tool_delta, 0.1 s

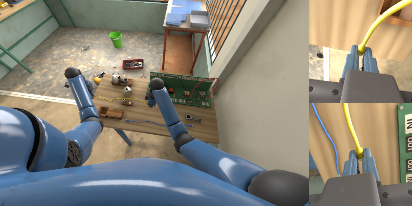R -24 690 406, -16 99 5, 17 -2 99, 12. L -449 688 475, -2 100 3, -13 3 -99, 12. Base. Camera 808, 0 85 52, 100 0 0

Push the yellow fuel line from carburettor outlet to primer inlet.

R498501496497508505488 L545490493505507494488 B500500500
